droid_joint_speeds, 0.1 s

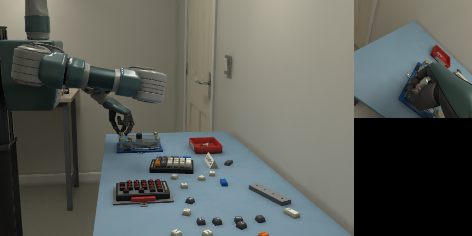R joints 79 -3 -99 126 -136 109 -60, 305 164 904, 0 2 -100, 100 9 0, 4, tips 16 41 122, 23 52 124, 11 68 128, -10 40 62, -21 40 56. Torso joints 674. Base. Camera 294 -1286 1246, 15 97 -20, 99 -16 1

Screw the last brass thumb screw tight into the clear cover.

[0.42, -0.33, -0.14, -0.33, 0.91, 0.06, 1.27, 1.00, 0.000, 0.000, 0.000, 0.000, 0.000, 0.000, 0.000, 0.000, 0.000, 0.001, 0.001, -0.014, 0.000, 0.000, 0.000, -0.009, 0.000, 0.000, 0.00]
